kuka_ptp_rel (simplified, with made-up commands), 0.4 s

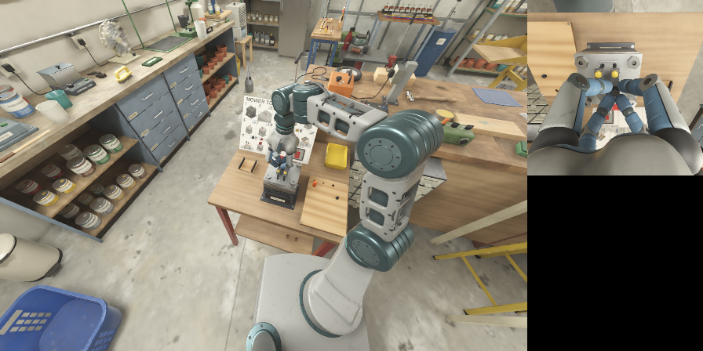R joints 33 -77 16 91 -1 73 9, 478 183 227, 0 0 -100, 81 59 0, 14, tips 0 -19 156, 19 0 157, 0 13 153, -13 0 153. Torso joints 580. Base. Camera 13 175 747, 60 10 -80, 16 -99 0

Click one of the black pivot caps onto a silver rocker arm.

PTP_REL {A1 -0.24, A2 0.29, A3 -0.36, A4 -0.51, A5 -0.03, A6 0.88, A7 -0.01}
GRIP(13.1)
